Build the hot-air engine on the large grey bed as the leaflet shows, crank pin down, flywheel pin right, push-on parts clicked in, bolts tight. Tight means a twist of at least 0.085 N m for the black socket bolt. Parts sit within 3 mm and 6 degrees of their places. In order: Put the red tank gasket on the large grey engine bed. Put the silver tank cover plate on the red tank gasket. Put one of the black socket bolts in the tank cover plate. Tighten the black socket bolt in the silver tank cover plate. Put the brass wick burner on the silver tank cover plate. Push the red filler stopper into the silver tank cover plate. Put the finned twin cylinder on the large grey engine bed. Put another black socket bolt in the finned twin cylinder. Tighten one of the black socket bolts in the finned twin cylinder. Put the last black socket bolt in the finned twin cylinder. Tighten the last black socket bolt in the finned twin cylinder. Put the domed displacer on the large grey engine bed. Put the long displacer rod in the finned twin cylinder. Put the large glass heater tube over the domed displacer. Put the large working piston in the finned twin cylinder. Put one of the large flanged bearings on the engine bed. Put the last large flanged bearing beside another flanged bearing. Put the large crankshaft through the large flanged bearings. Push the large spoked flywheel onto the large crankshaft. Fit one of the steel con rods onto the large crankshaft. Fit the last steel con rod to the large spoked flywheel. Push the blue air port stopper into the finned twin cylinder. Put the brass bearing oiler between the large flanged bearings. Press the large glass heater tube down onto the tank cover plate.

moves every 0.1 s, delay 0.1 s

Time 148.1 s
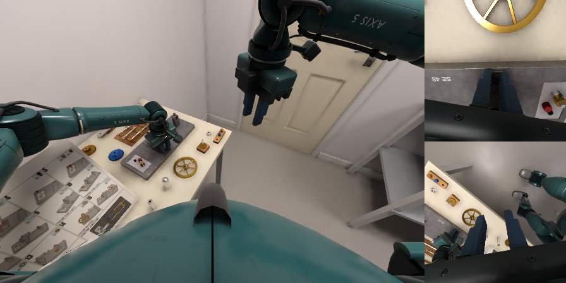C550 R529568321499600498547499412028e600526302 L455643354494600504440499420014e412557301 E500550

L501500503501442501500
L500500503501441500500
L499500503501442500500e506501503
L499500502500449500486
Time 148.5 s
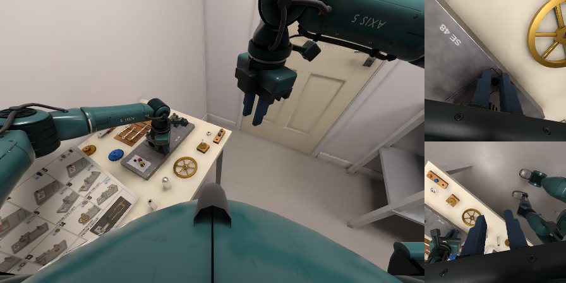C550 R529568321499600498547499412028e600526302 L456643355492600499524501403014e415560302 E500550

L500499501500491500500
L501500499500532500500
L501500499500531500500
hold
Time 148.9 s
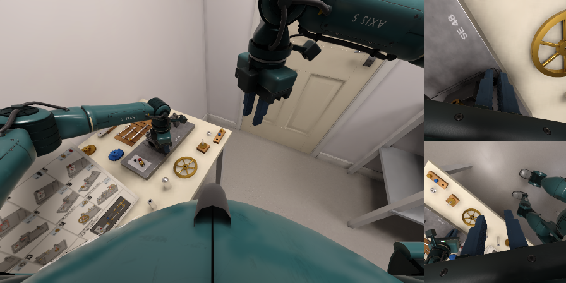C550 R529568321499600498547499412028e600526302 L456643355492600498525501403008e416559303 E500550

hold
hold
L500500500500525500500
L500500498500550499500
